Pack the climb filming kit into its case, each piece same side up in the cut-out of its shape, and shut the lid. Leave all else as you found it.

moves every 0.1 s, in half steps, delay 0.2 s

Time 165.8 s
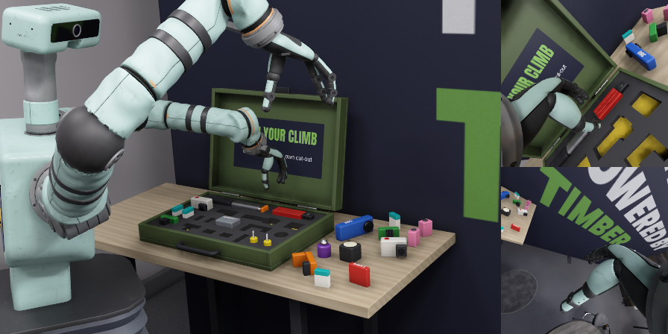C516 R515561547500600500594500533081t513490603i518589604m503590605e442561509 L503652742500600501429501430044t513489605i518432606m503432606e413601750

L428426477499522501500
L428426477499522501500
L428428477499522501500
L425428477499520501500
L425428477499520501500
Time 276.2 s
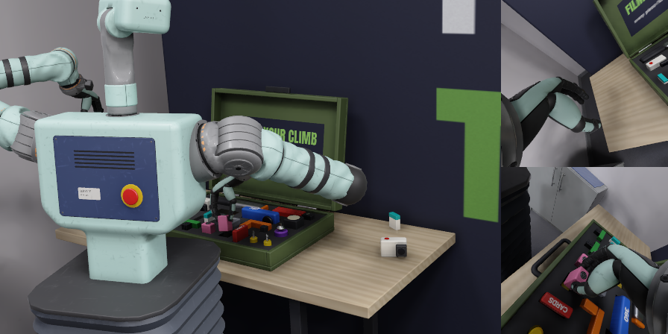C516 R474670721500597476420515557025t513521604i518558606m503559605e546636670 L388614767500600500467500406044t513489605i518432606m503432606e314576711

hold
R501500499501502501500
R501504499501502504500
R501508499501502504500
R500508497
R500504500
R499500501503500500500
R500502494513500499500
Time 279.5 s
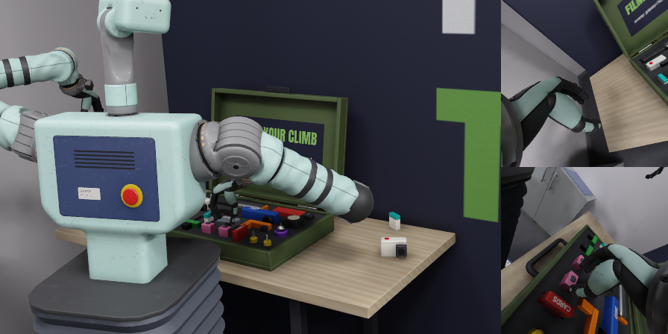C516 R475666719497600501421497561037t513515605i518564605m504565605e549641658 L388614767500600500467500406044t513489605i518432606m503432606e314576711

R579482480500524500500e536466432
R592490476499528499500e535462417
R600496474499532499500e528458409
R603500474499532499500
R603502477500532497500
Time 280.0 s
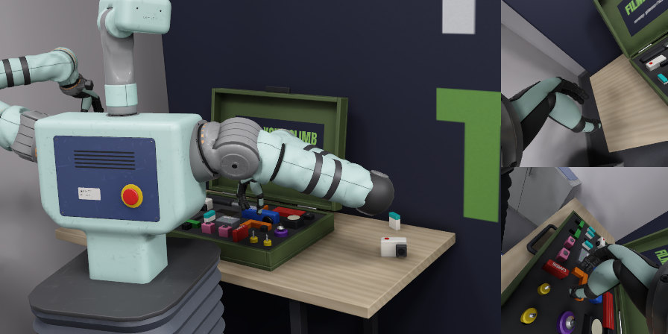C516 R497663713498600501438498578038t513514605i518565605m504565605e558631639 L388614767500600500467500406044t513489605i518432606m503432606e314576711

R603502477500534497500
R605502475499534499500e502452425
R605504475499532499500e496460433
R602510475499532499500e494464443
R602512475499534499500e491476451
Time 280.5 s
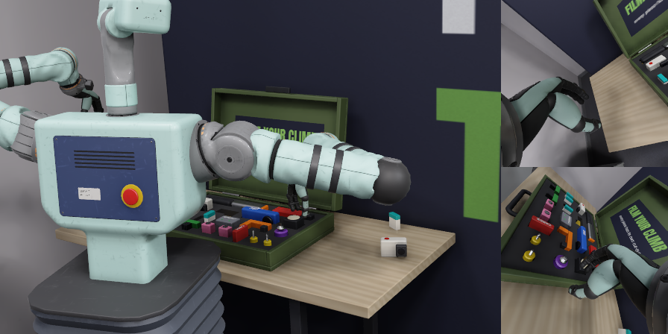C516 R526664707499600501465499594038t513514605i518565605m504565605e560617616 L388614767500600500467500406044t513489605i518432606m503432606e314576711

R602512475500534497500
R603514477500532497500
R602516475499532499500
R597516476499532499500
R589518479499530499500
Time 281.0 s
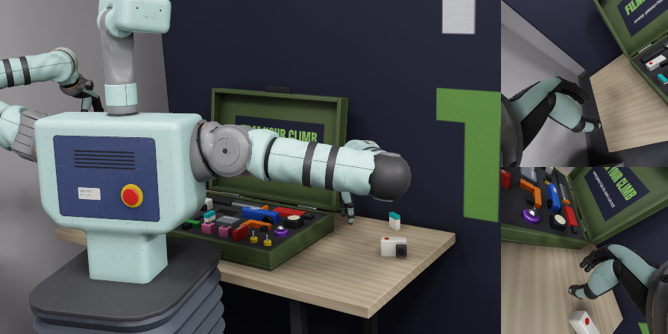C516 R555668701499600501495499600038t513514605i518565605m504565605e557612606 L388614767500600500467500406044t513489605i518432606m503432606e314576711

R573522482499524499500
R557524483499520499500e494526497
R536522489500514500500e494526497
R519520494500508500500
R507510496
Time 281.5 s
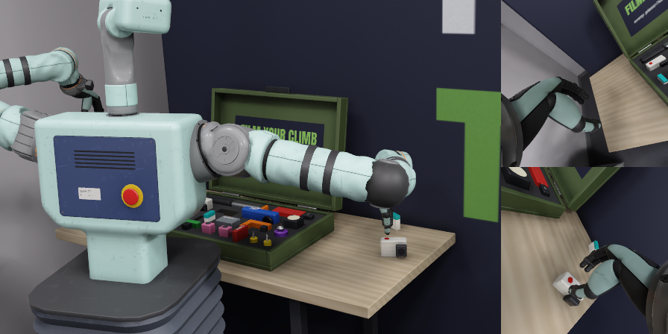C516 R573674697499600500516500599038t513514605i518565605m504565605e556616604 L388614767500600500467500406044t513489605i518432606m503432606e314576711

R501500499
hold
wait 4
R497496500
hold
hold
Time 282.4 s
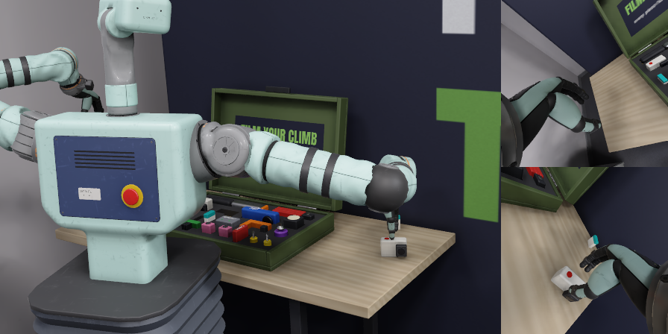C516 R575676697500600500518500598038t513514605i518565605m504565605e556617604 L388614767500600500467500406044t513489605i518432606m503432606e314576711

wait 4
R497512497
R497526494t500503500i500498500m500498500
R499526496t500506500i500496500m500495500
R499520499501498499500i500496500
R497510500t500505500i500496500m500495500
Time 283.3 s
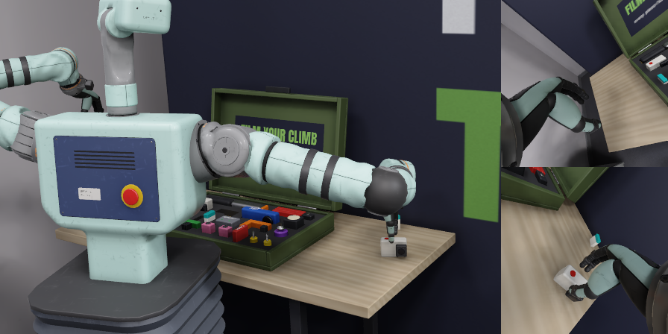C516 R574680696500600500518500598036t513515605i518564605m504564605e555620604 L388614767500600500467500406044t513489605i518432606m503432606e314576711

Rt500504500i500496500m500495500
Rt500504500i500496500
Rt500504500i500496500m500495500
Rt500501500i499500500m499500500
Rt500509498i499496499m500498499
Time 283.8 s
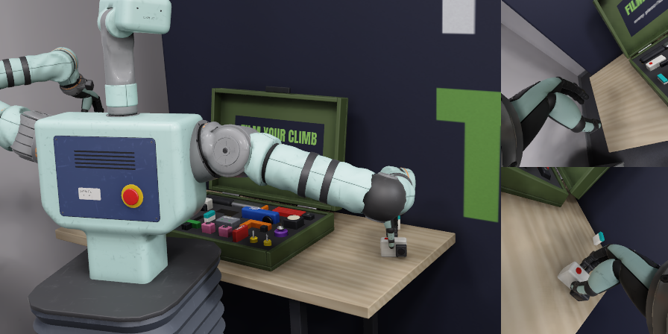C516 R574682697500600500517500599024t513521605i518558605m504558605e555622604 L388614767500600500467500406044t513489605i518432606m503432606e314576711

Rt501518494i499490497m500495498
Rt502523492i500486496m500492497
hold
Ri500485495m500491497
R499494499
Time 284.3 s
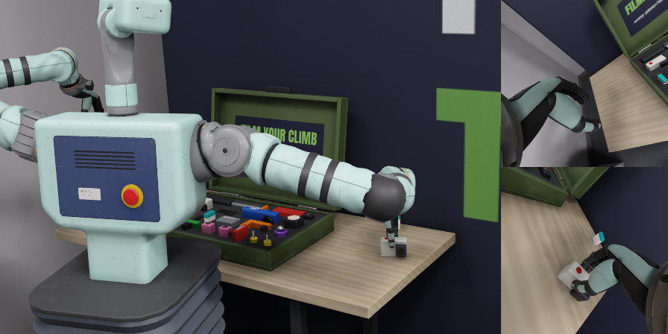C516 R574682696500600500517500599021t513524604i518557605m503557605e555622604 L388614767500600500467500406044t513489605i518432606m503432606e314576711

R499484499
R497472500
R486464505499504499500
R471460513497506500500
R452456527496508501500
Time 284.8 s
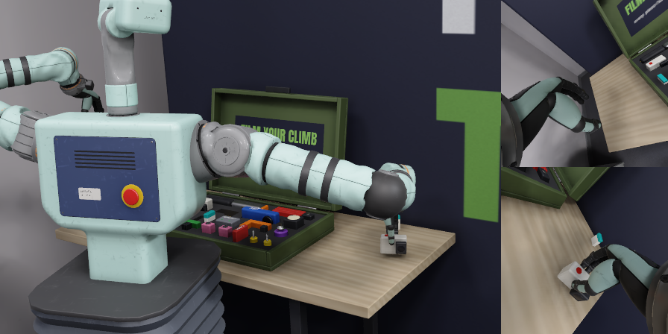C516 R574679697500600500517500598021t513524604i518556605m503557605e556618604 L388614767500600500467500406044t513489605i518432606m503432606e314576711

R436456539494510500500
R424460544493512498500e516498548
R418462550494512500500
R417464551496512501500
R417466551496512501500
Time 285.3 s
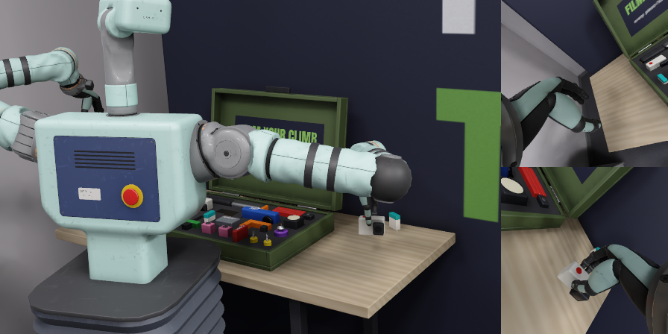C516 R558668706501600495527505596021t513523604i518556605m503557605e560615615 L388614767500600500467500406044t513489605i518432606m503432606e314576711

R415466553496512501500
R417466554496510501500
R417470554496510501500
R417476554496510501500e482528614
R415482555496508501500e472526615
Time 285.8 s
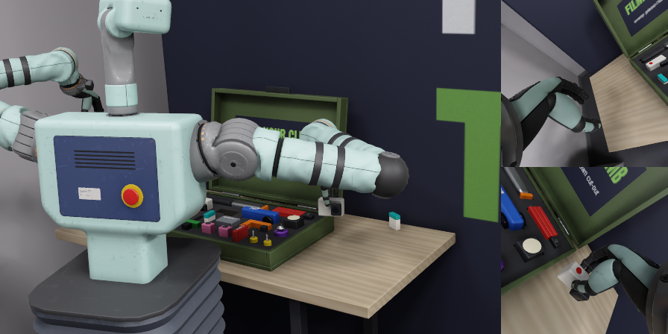C516 R535660721500599490537509592021t513523604i518556605m503557605e561622641 L388614767500600500467500406044t513489605i518432606m503432606e314576711

R415486555496508501500
R415490555496510501500
R415494555496510501500
R417496557497508503500
R417496557499508501500e436502590
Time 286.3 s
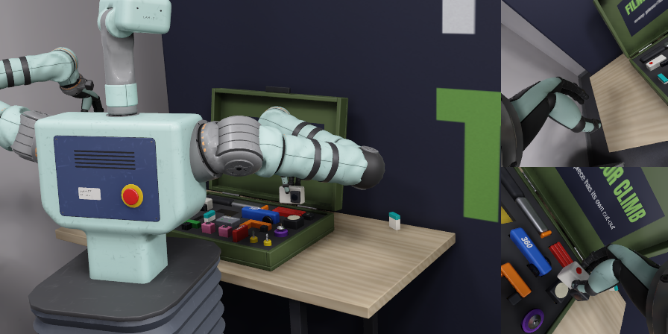C516 R511657737499599485546514588021t513523604i518556605m503557605e551625672 L388614767500600500467500406044t513489605i518432606m503432606e314576711

R415496555499508501500e429500586
R418496555497508503500e427494577
R421500553497508503500e423496567
R427508550499506501500
R440518541499504501500
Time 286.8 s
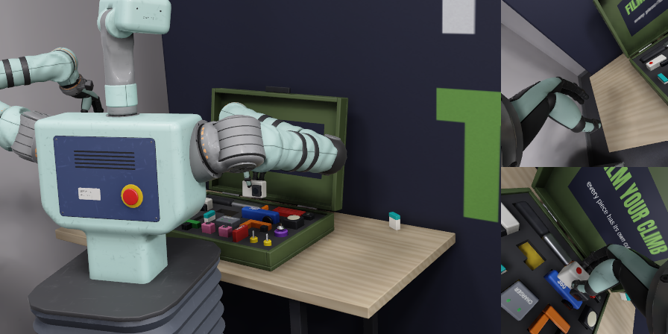C516 R488657753496598481552518583021t513523604i518556605m503557605e531623695 L388614767500600500467500406044t513489605i518432606m503432606e314576711

R450524532500504503500
R466534522501504501500
R480538513501502501500
R491532505
R500520500
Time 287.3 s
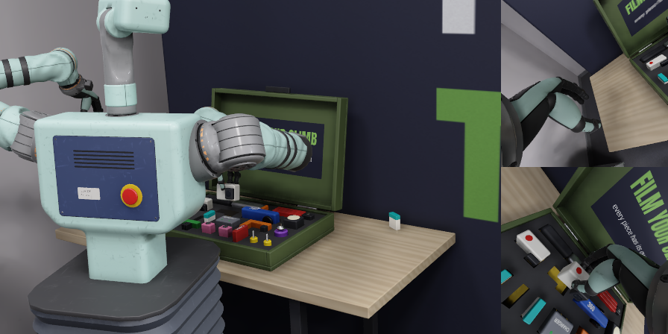C516 R474663763496598479555520581021t513523604i518556605m503557605e518625702 L388614767500600500467500406044t513489605i518432606m503432606e314576711

R503508497
hold
Rt501522492i499486496
hold
hold
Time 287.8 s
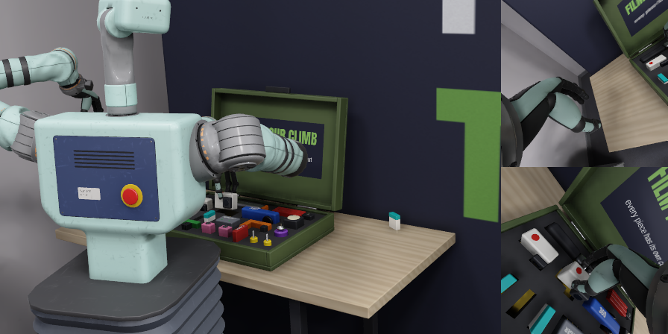C516 R472669764495598480555520581021t513523604i518556605m503557605e516628702 L388614767500600500467500406044t513489605i518432606m503432606e314576711

hold
R502496496500502500500
R504496496
hold
hold
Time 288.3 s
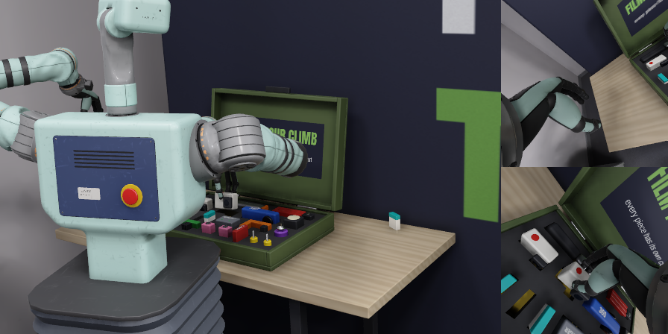C516 R472669764495598480556520580021t512524604i518556605m503557605e516628702 L388614767500600500467500406044t513489605i518432606m503432606e314576711

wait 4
R500500497499500499500
R499502496499502499500
R499504496
R500506497
hold
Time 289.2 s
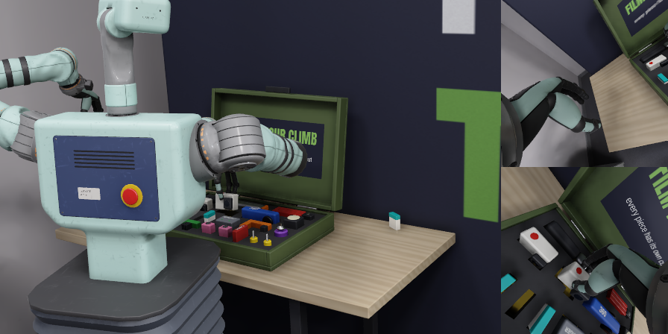C516 R472670764495598479557520580021t512524604i518556605m503557605e515628702 L388614767500600500467500406044t513489605i518432606m503432606e314576711

R501498499501500501500
R503498497505500506500
R506500495509502510500
R509500498507502507500
R508498500504500502500
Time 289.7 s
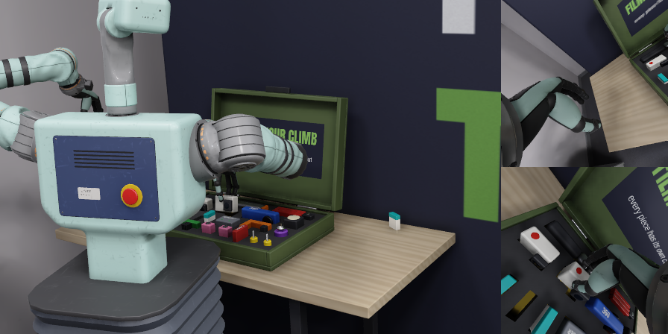C516 R472671764492598482557520580021t512524604i518556605m503557605e517630700 L388614767500600500467500406044t513489605i518432606m503432606e314576711

R502500496510500493500
R495504488519500485500
R494506487522500485500
R495508488519500488500
R498510491
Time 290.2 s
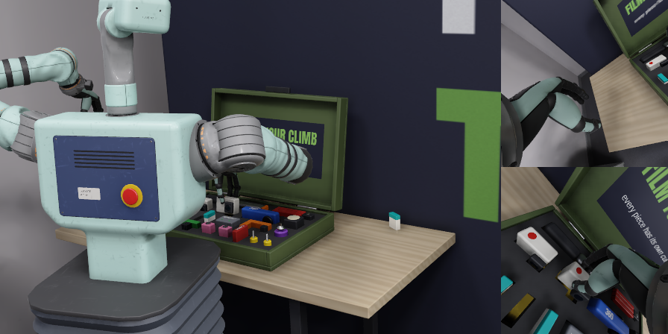C516 R473673763497600493557507582020t512524604i518556605m503557605e518633698 L388614767500600500467500406044t513489605i518432606m503432606e314576711

R500510494
R500506497
hold
hold
R502496496501500499500
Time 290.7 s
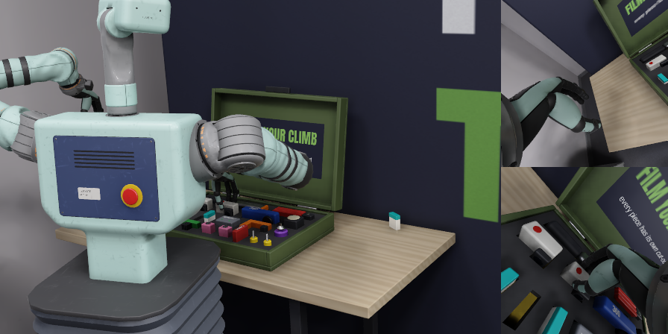C516 R472676763501600499558500582020t512524604i518556605m503557605e518634698 L388614767500600500467500406044t513489605i518432606m503432606e314576711

hold
hold
Rt501517495i499489497m501493498
Rt500506499i500496499m500498499
Rt500499500i500501500m500501500
Rt500499500
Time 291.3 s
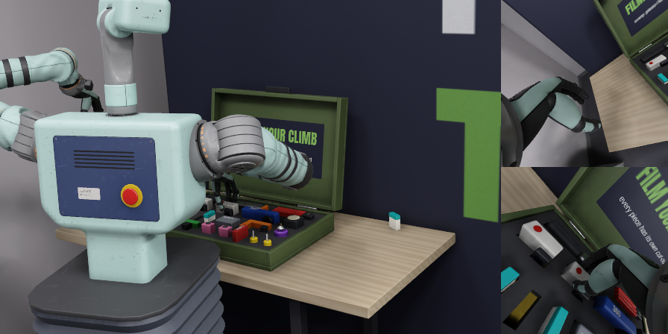C516 R472676763501600500558499582021t512523604i517557605m504557605e518634697 L388614767500600500467500406044t513489605i518432606m503432606e314576711

Rt500499500i500502500m500502500
Rt500498500i500502500m500502500
Rt500496500i500504500m500504500
Ri500503500m500502500
Ri500501500
hold
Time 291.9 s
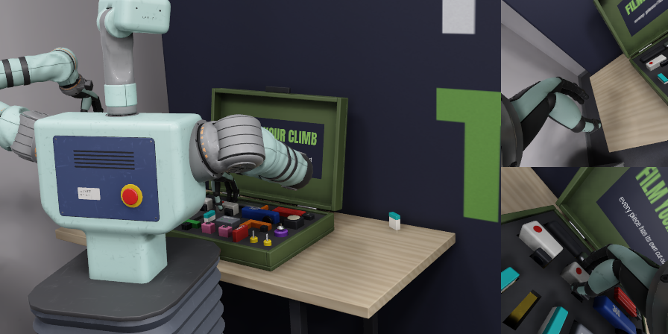C516 R472676763501600500558499582030t512519605i518561605m503561605e518634697 L388614767500600500467500406044t513489605i518432606m503432606e314576711

R501492499t501499500
R500468497
R502448496t501503500i500497500m500497500
R511452488t501507499m500498500
R524464476500502500500t500502500i500498500m500498500
R540476461500504500500
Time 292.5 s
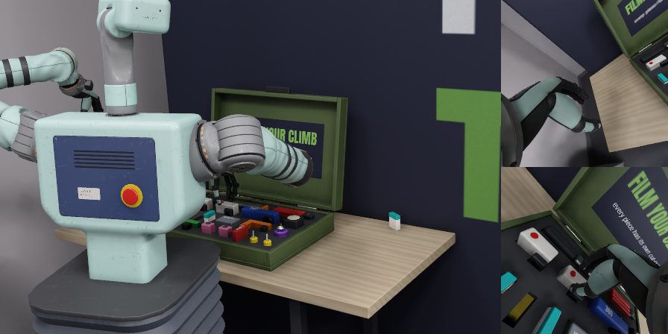C516 R473668762501600500558499582029t513518605i518560605m503560605e520632698 L388614767500600500467500406044t513489605i518432606m503432606e314576711

R556484449500506500500
R568490438500508500500
R576494431497508500500
R581498432497508500500
R581500435500508500500
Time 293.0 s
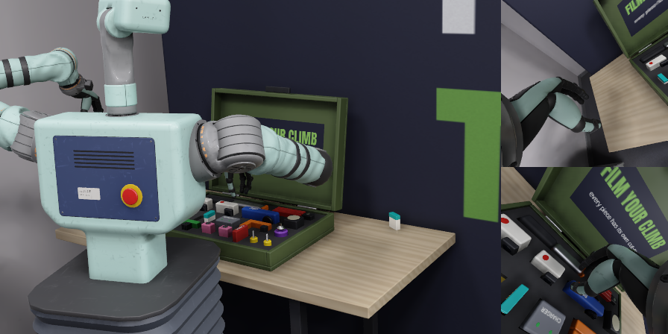C516 R487664750501600501562499579026t513520605i517559605m503559605e535631687 L388614767500600500467500406044t513489605i518432606m503432606e314576711

R582502436500510500500
R587502438499510499500
R589502443499510499500
R590502448497510500500
R592502452500512500500
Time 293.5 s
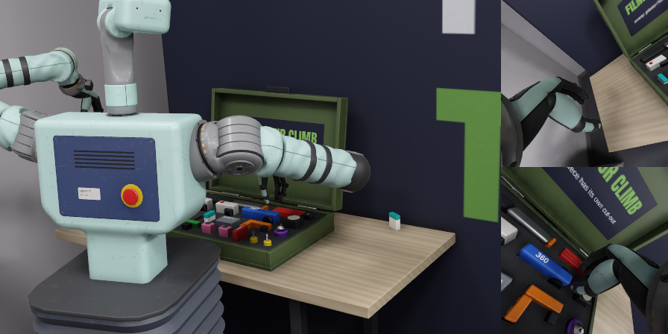C516 R510664732501600500568499574026t513520605i517559605m503559605e553628665 L388614767500600500467500406044t513489605i518432606m503432606e314576711

R594504458500512500500
R598506465499512499500
R599506472500514500500
R600506485500514500500
R601508495501514499500
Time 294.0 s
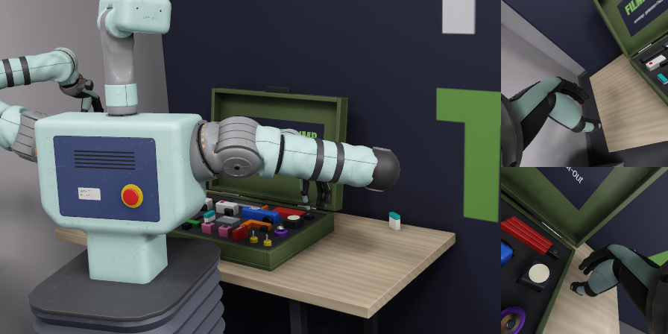C516 R536666721500600500576500565026t513520605i517559605m503559605e562618642 L388614767500600500467500406044t513489605i518432606m503432606e314576711

R599508508501514499500
R597508520500514500500
R593506534500514500500
R586508547501514499500
R574512555501514499500
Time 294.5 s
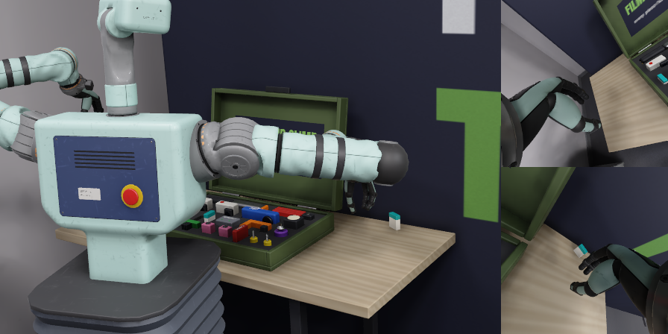C516 R564669723500600500584501555026t513520605i517559605m503559605e562616639 L388614767500600500467500406044t513489605i518432606m503432606e314576711

R561514555501512499500
R547516549500508497500
R532518541500506497500
R517518528501504499500
R506516516501502499500
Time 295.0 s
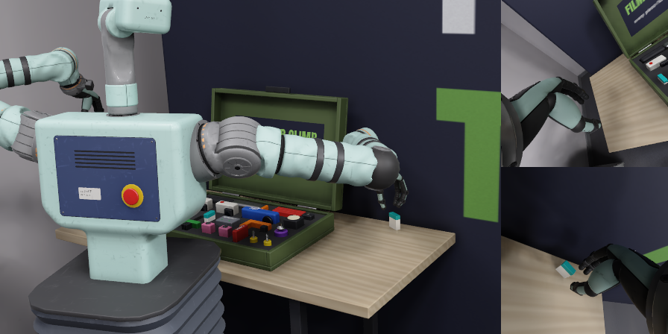C516 R583674737500600499589500545026t513520605i517559605m503559605e559623653 L388614767500600500467500406044t513489605i518432606m503432606e314576711

R501508507
hold
R497498500
hold
hold
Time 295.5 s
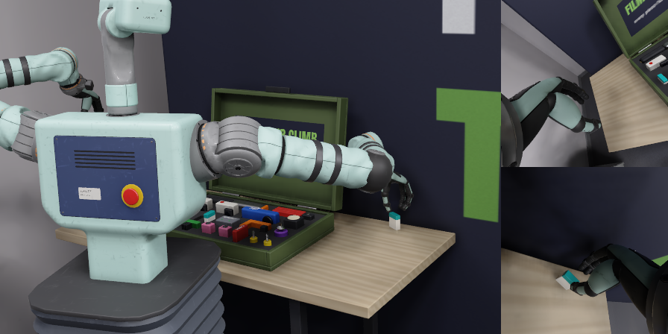C516 R585677741500600500590500544026t513520605i517559605m503559605e557625656 L388614767500600500467500406044t513489605i518432606m503432606e314576711

hold
hold
R497496500
hold
hold
hold
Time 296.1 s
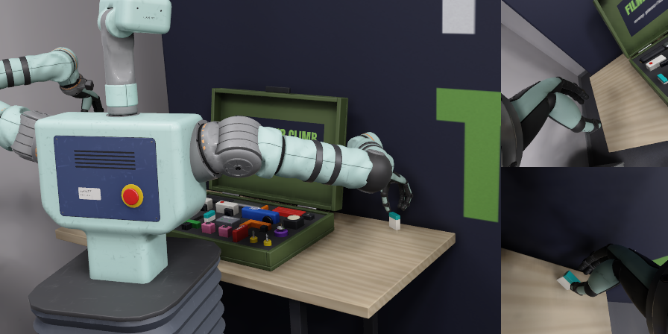C516 R584677741500600500590500544026t513520605i517559605m503559605e557625656 L388614767500600500467500406044t513489605i518432606m503432606e314576711

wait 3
R499504499500506500500
R497514500500508500500t500503500i500497500m500497500
R497522500500506500500t500505500i500495500m500495500
R499524499t500505500i500495500m500495500
R500514497t500505500i500495500m500495500
Rt500505500i500495500m500495500
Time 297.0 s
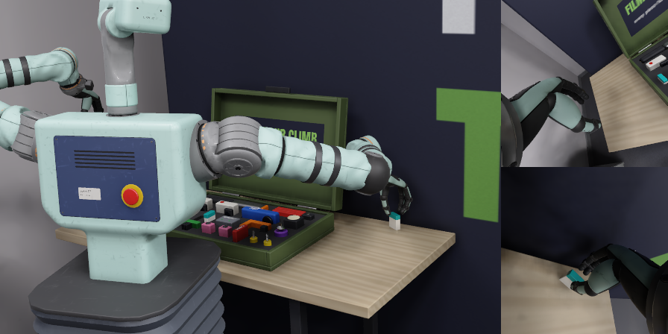C516 R584681742500600500592500540020t513523605i517555605m503556605e556627658 L388614767500600500467500406044t513489605i518432606m503432606e314576711

Rt500505500i500495500m500494500
Rt500505500i500495500m500494500
Rt500502499i500499499m500499499
Rt500507497i500496498m500499498
Rt501513495i500493497m500497498
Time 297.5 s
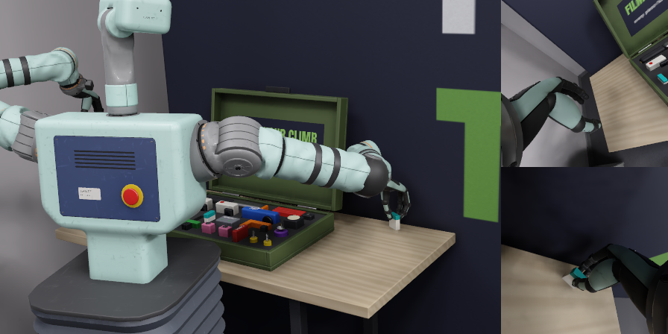C516 R584682741500600500592500540010t513527605i518550606m503549606e556627657 L388614767500600500467500406044t513489605i518432606m503432606e314576711

Rt501515495i500491497m500496498
hold
Rt501513496m501495498
R499494499
R499484499
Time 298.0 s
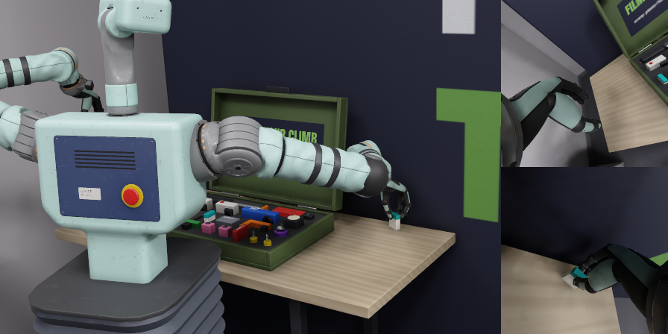C516 R584682741500600500592500540008t513529604i518550605m503550605e556628657 L388614767500600500467500406044t513489605i518432606m503432606e314576711

R497472497500498500500
R488462489500492500500
R473456482500484503500
R459460473497474503500
R448466466497466503500
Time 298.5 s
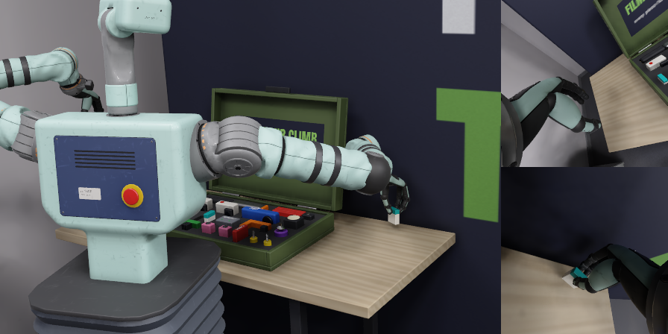C516 R582676740500600500590500544008t513529604i518549605m504550605e558624653 L388614767500600500467500406044t513489605i518432606m503432606e314576711

R444470468496464504500
R441474470496464504500
R436478474496464504500
R435480478494464503500
R434480481496464501500
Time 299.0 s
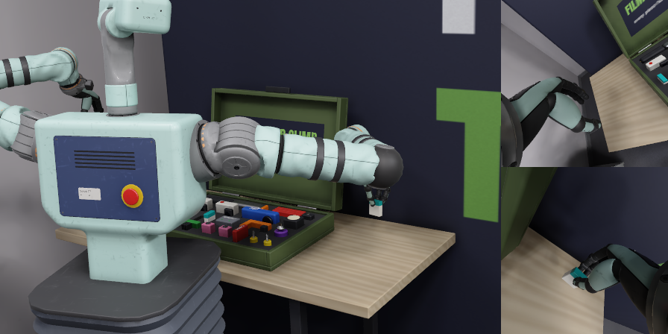C516 R567669732499600496571504570008t513529604i518549605m504550605e562617642 L388614767500600500467500406044t513489605i518432606m503432606e314576711

R433478483497464503500
R430478485494464503500
R428478489494464503500
R427480494496462501500
R427480496496462501500
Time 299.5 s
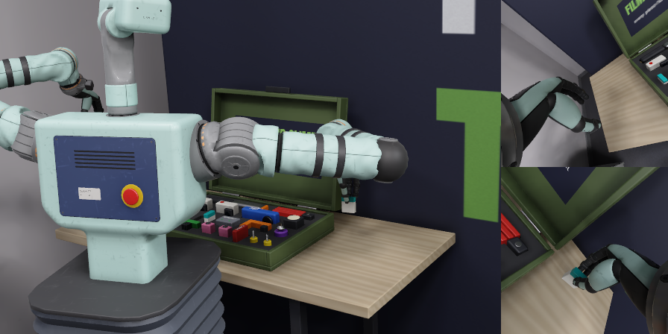C516 R549663727500600492544508590008t513529604i518549605m504550605e563613639 L388614767500600500467500406044t513489605i518432606m503432606e314576711

R424478499496464501500
R421480502496464501500t502513496
R422486506494464500500
R420490507494464500500
R419492512497464500500
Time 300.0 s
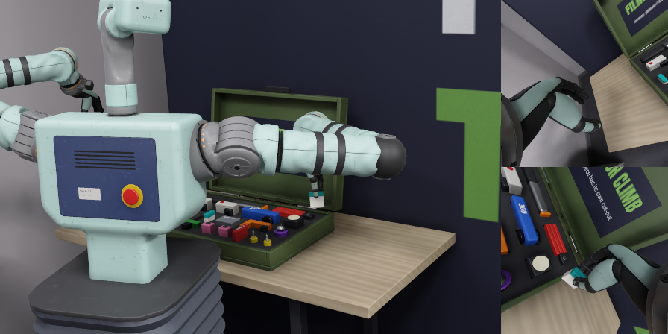C516 R530659727503599488513511598008t513529604i518549605m504550605e562613644 L388614767500600500467500406044t513489605i518432606m503432606e314576711

R417494516497464500500
R414494518496464498500
R413496520496466498500
R413498523496466498500
R412498525497464500500
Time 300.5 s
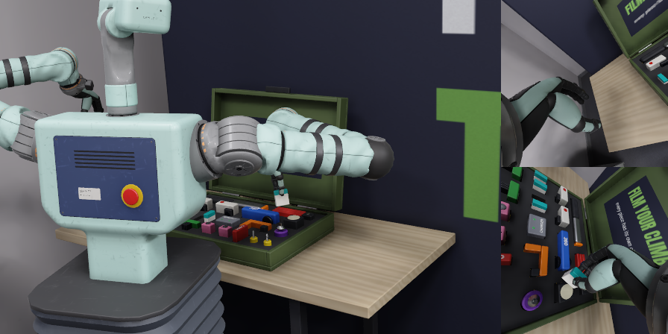C516 R505658732510598486476516596008t513529604i518549605m504550605e556619664 L388614767500600500467500406044t513489605i518432606m503432606e314576711

R411498530499464499500
R408498532497464497500
R406498534497464497500e434516576
R406500536499466499500
R409502539500466497500
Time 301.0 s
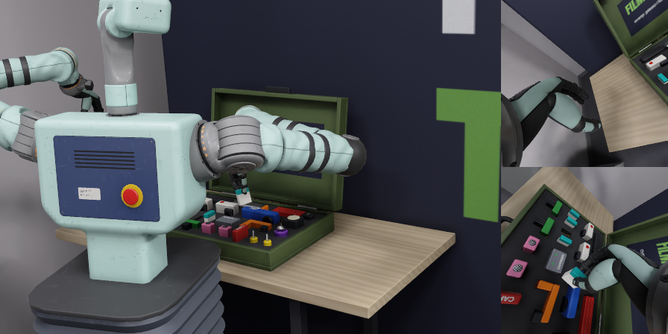C516 R480658740518598487445521581008t513529604i518549605m504550605e541623686 L388614767500600500467500406044t513489605i518432606m503432606e314576711

R416504538500468497500
R429510532501474499500
R442520525501480499500
R461532519500486500500
R475542512501490501500
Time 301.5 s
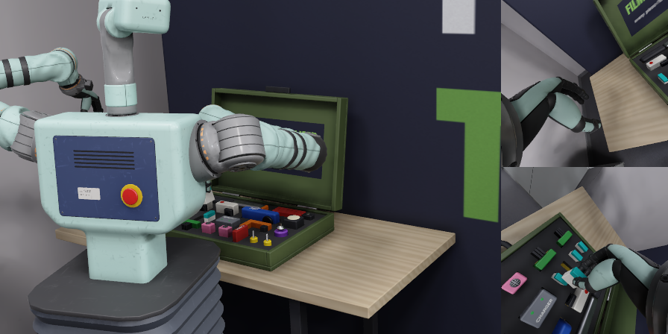C516 R457661751524597492425524561008t513529604i518549605m504550605e522625700 L388614767500600500467500406044t513489605i518432606m503432606e314576711

R491534505
R500520500
hold
hold
hold
